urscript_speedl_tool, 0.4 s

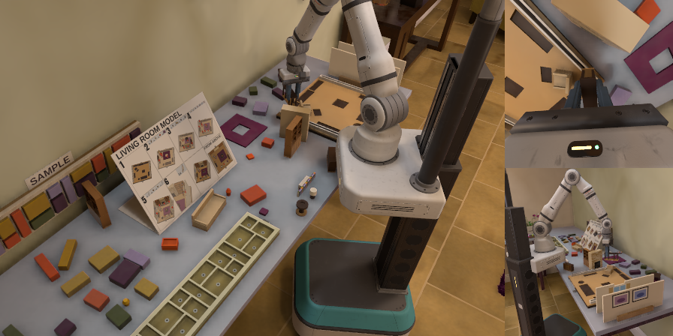R 176 988 1501, 0 100 -1, -95 -1 -30, 25. Base. Camera 1102, 1 68 73, 100 -1 0

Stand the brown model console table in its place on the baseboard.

speedl(in_tool([0.137, -0.160, -0.019, 0.00, 0.00, -0.72]), a=5)
rq_move(206)
set_base([0.000, 0.000, 0.000])
